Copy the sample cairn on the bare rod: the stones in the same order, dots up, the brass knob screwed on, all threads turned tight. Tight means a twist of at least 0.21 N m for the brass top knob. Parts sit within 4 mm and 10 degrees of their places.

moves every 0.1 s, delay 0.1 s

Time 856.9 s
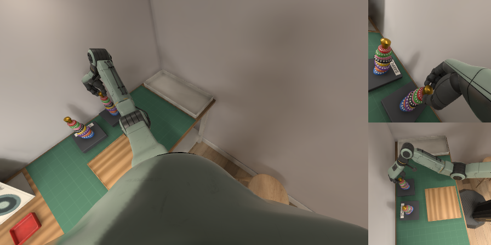C558 R376640390499600500408500539022t518533648i531575650m508574650r487549571e450616317

R500500500500538499500m500495498r500501497
R499500500501538499500
R499500499501538499500r500502498
R500500499500538499500
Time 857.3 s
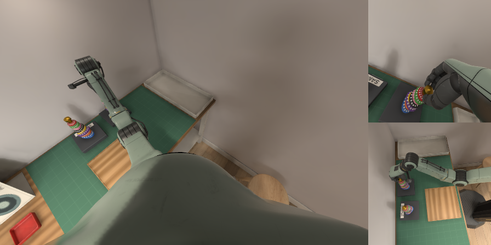C558 R376640390499600500445500584022t518534649i530575650m508574650r487551568e446622308

R499500500500538499500
R499500500500539499500
R499500499501539499500
R499500499501536498500
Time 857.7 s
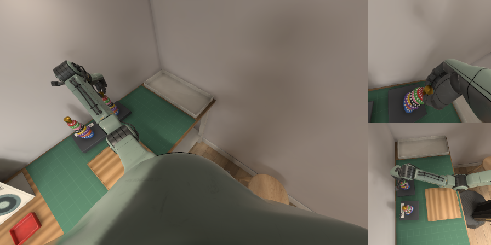C558 R376640390499600500502500600022t518533649i530575650m508574650r487552567e437617304

R499500500500532498500t504511497
R499499500500525499500t502506499i500497499m500497499
R499499499500516499500t501500500i500501500m500499500
Rt500499500m500501500
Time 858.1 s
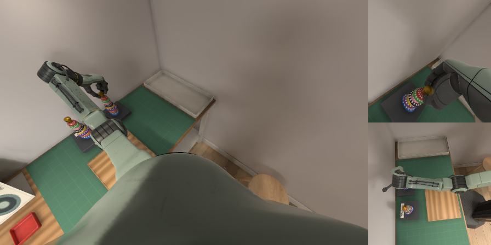C558 R376640390500600500540500592023t518533649i531575650m508575650r487552567e430607305

R499500500500497499500
R499500500500487500500t500499500i500501500m500501500
R500500500500478500500i500501500m500501500
R500501500499470500500t500497500i500503500m500503499
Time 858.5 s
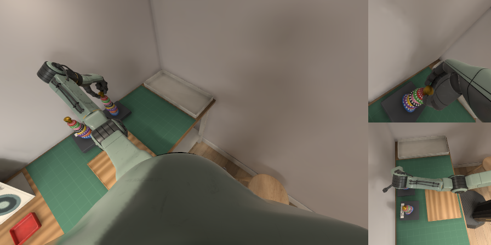C558 R376640390500600501523499597026t518531649i531577650m508577650r487552567e433612304

R500501500499465500500
R501500500500463500500t500499500
R501500500500462500500t501501500i500502500m500502500r500499503
R501500500500461501500t501502500r500498506
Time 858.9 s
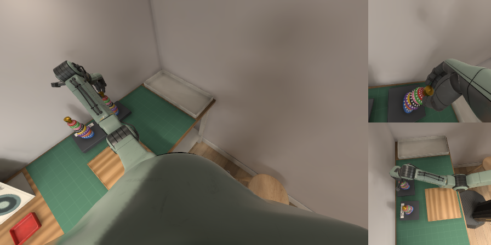C558 R376640389501600501468500595031t518530649i531579650m508580649r487552568e442621306

R501500500499461501500t502502500r500499506
R501501500499462501500r500499507
R500501501499462501500r500499506
R500500501499462501500r500498505
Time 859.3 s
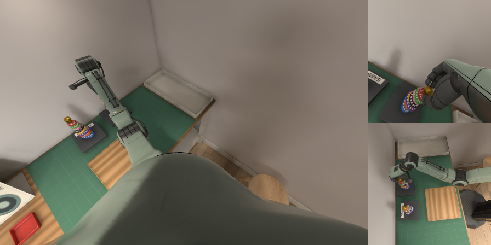C558 R376640389501600501420500560030t519531649i531581650m508581649r487549577e449620312

R501499501499462501500
R501500501499463500500
R501500500499466500500
R500499500499471501500
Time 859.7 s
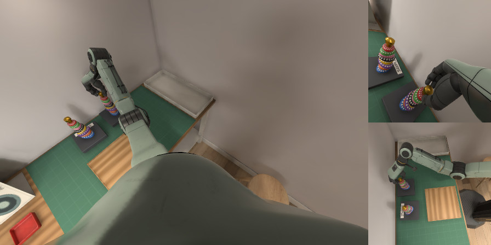C558 R376640389501600501400501508030t520531649i531581650m508581649r487548579e450607322

R500499500499477501500t500503500i500497500m500499500r500500501
R501499500499484500500t500501500i500495500m500496500
R501500500500492500500i500495500
R500500500500501500500i500495500m500496501
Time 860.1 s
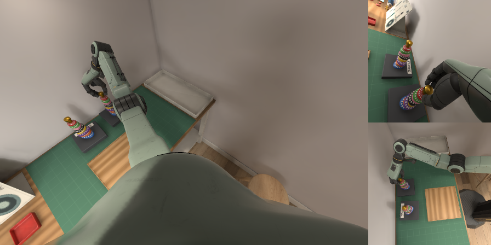C558 R376640390500600500402500482026t520532649i531577650m508578649r487548580e449596327

R500500500499509500500i500499500m500496501
R500500500500516500500m500495500
R500500500500521500500m500497500
R500500499500527500500t500505499i499495499m500498499r500500499
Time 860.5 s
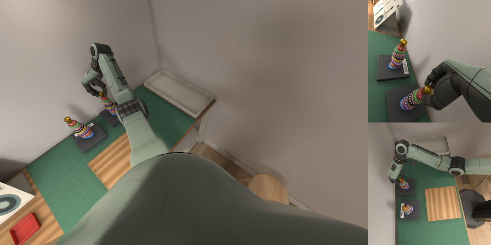C558 R376640390500600500400500505025t520531649i531576650m508574651r487548580e450606323

R501500499500532500500t501510498i499494499m500497498r500500497
R501500499500535500500t501513497i499493498m500495497r500500496
R500500500500537500500t502512497m500494497r500500496
R500500500501538499500i499493498m500493497r500500496
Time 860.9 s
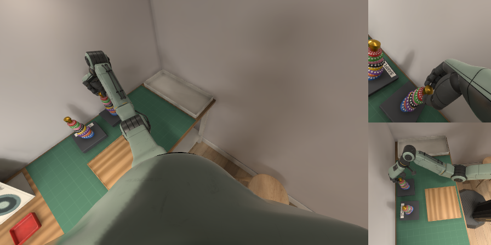C558 R376640390499600499416500555022t518533648i531575650m508575650r487548576e450619314

R500500499501538499500t503512497r500500497
R499500499500538499500r500500497
R499500500500538499500r500501497
R499500500500538499500
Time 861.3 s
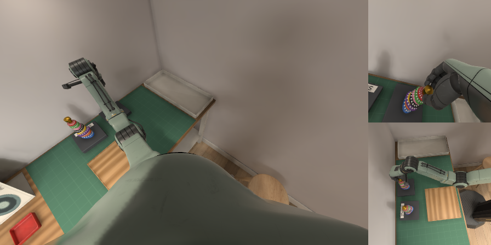C558 R376640390499600499461500592022t519533648i531574650m509574650r487548572e444621307

R499500499500539499500m499494498r500501497
R499500499501539499500
R499500499501535498500
R499500499500531498500t503511498r500501499
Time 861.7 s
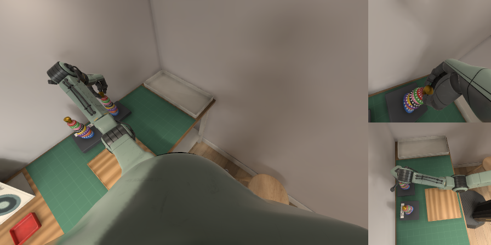C558 R376640390499600500518500598022t519533648i531574650m508574650r487549569e434614304

R499499500500524499500t501505499i500497499m500497499
R499499500500515499500t500499500i500501500m501500500r500500501
R499499499500507499500m500501500r500499501
Rt501500500i500501500
